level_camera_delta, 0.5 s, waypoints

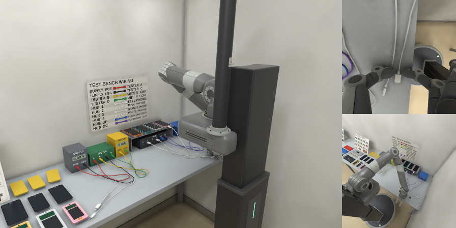R 288 715 1398, 1 100 -1, 64 -2 -77, 20, tips 0 -24 157, 30 124 157, 0 19 159, -30 122 160. Base. Camera 721, 0 30 96, 100 -1 0

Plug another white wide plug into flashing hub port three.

R500503499500500500497t500501500i500501500m500499500r500503498
